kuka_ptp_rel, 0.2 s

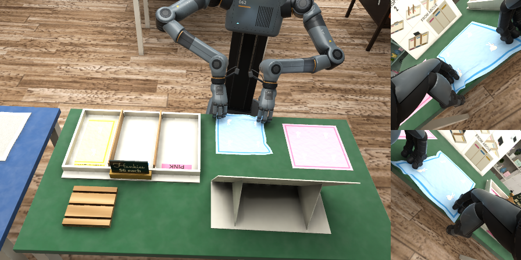R joints 62 57 -79 114 42 -59 67, 570 -82 819, -8 -3 -100, 96 27 -9, 44, tips 17 16 124, 26 77 124, 6 77 125, -15 77 121. L joints 39 47 -56 116 27 -84 74, 554 105 819, -9 0 -100, -99 -10 9, 44, tips 17 -17 123, 26 -76 125, 6 -77 124, -15 -77 121. Torso joints 590. Base. Camera 1618 -32 1825, -66 -10 -74, -20 98 4

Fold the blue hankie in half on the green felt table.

R: PTP_REL {A1 -0.10, A2 -0.15, A3 -0.07, A4 -0.28, A5 -0.08, A6 0.16, A7 -0.06}
R: GRIP(43.8)
L: PTP_REL {A1 -0.04, A2 -0.11, A3 -0.11, A4 -0.28, A5 -0.09, A6 0.20, A7 -0.03}
L: GRIP(43.9)
